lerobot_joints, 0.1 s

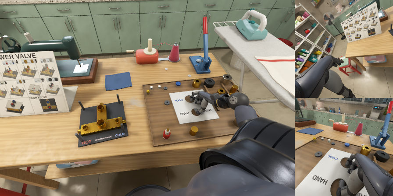R joints -28 28 40 109 67 -61 3, 372 -462 8, 22 44 -87, 93 -37 4, 30, tips 16 16 107, 16 78 108, 6 44 74, -10 40 66, -21 39 60. L joints -36 62 85 133 85 -105 23, 291 466 313, 0 0 -100, -98 -18 0, 96, tips 15 12 123, 21 -106 124, 4 -106 125, -13 -107 122, -28 -104 102. Torso joints 646. Base. Head -30 50. Camera 117 -38 593, 56 -32 -77, -50 -87 0
{"right_j1.pos": -27.7, "right_j2.pos": 27.7, "right_j3.pos": 40.5, "right_j4.pos": 109.4, "right_j5.pos": 66.6, "right_j6.pos": -60.6, "right_j7.pos": 2.7, "right_grip.pos": 31, "right_thumb_x.pos": 16.0, "right_thumb_y.pos": 16.1, "right_thumb_z.pos": 107.1, "right_index_x.pos": 16.1, "right_index_y.pos": 77.5, "right_index_z.pos": 107.8, "right_middle_x.pos": 6.4, "right_middle_y.pos": 43.6, "right_middle_z.pos": 74.4, "right_ring_x.pos": -10.1, "right_ring_y.pos": 40.2, "right_ring_z.pos": 65.9, "right_little_x.pos": -21.5, "right_little_y.pos": 39.1, "right_little_z.pos": 59.5, "left_j1.pos": -36.4, "left_j2.pos": 62.3, "left_j3.pos": 85.3, "left_j4.pos": 133.4, "left_j5.pos": 85.2, "left_j6.pos": -104.9, "left_j7.pos": 23.2, "left_grip.pos": 100, "left_thumb_x.pos": 15.1, "left_thumb_y.pos": 12.1, "left_thumb_z.pos": 123.1, "left_index_x.pos": 21.1, "left_index_y.pos": -105.7, "left_index_z.pos": 124.2, "left_middle_x.pos": 4.0, "left_middle_y.pos": -106.2, "left_middle_z.pos": 125.3, "left_ring_x.pos": -12.5, "left_ring_y.pos": -106.9, "left_ring_z.pos": 121.6, "left_little_x.pos": -28.1, "left_little_y.pos": -104.4, "left_little_z.pos": 102.2, "t1.pos": 646.3, "forward.pos": 0.0, "left.pos": 0.0, "turn_left.pos": 0.0, "pan.pos": -30.1, "tilt.pos": 50.1}

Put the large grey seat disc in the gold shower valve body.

{"right_j1.pos": -27.8, "right_j2.pos": 28.0, "right_j3.pos": 41.0, "right_j4.pos": 110.3, "right_j5.pos": 66.7, "right_j6.pos": -61.2, "right_j7.pos": 3.6, "right_grip.pos": 32, "right_thumb_x.pos": 15.9, "right_thumb_y.pos": 15.5, "right_thumb_z.pos": 107.2, "right_index_x.pos": 16.9, "right_index_y.pos": 77.6, "right_index_z.pos": 107.6, "right_middle_x.pos": 6.5, "right_middle_y.pos": 43.6, "right_middle_z.pos": 73.8, "right_ring_x.pos": -10.1, "right_ring_y.pos": 40.2, "right_ring_z.pos": 66.0, "right_little_x.pos": -21.4, "right_little_y.pos": 38.6, "right_little_z.pos": 59.7, "left_j1.pos": -36.4, "left_j2.pos": 62.3, "left_j3.pos": 85.3, "left_j4.pos": 133.4, "left_j5.pos": 85.3, "left_j6.pos": -104.9, "left_j7.pos": 23.1, "left_grip.pos": 100, "left_thumb_x.pos": 15.0, "left_thumb_y.pos": 12.0, "left_thumb_z.pos": 123.1, "left_index_x.pos": 21.1, "left_index_y.pos": -105.7, "left_index_z.pos": 124.2, "left_middle_x.pos": 4.0, "left_middle_y.pos": -106.2, "left_middle_z.pos": 125.3, "left_ring_x.pos": -12.6, "left_ring_y.pos": -106.9, "left_ring_z.pos": 121.5, "left_little_x.pos": -28.2, "left_little_y.pos": -104.4, "left_little_z.pos": 102.2, "t1.pos": 646.3, "forward.pos": 0.0, "left.pos": 0.0, "turn_left.pos": 0.0, "pan.pos": -30.0, "tilt.pos": 50.1}
